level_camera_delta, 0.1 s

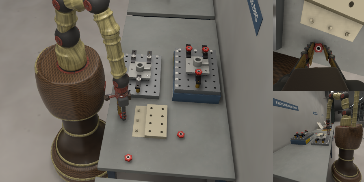R -81 1398 1083, 0 100 1, 28 1 -96, 37. Base. Camera 1427, 0 74 67, 100 0 0

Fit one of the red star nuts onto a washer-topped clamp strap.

R502481506499494500490 B500500500
